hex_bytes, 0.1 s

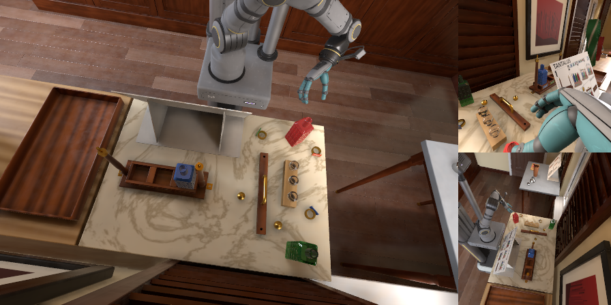R 329 562 441, 18 74 -64, -96 0 -27, 54, tips 12 5 105, 18 72 106, 4 73 105. Base. Camera 802, 7 92 39, 100 -8 0

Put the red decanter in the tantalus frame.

7E07FE86D80080080052F800800800800800800800800800800800800
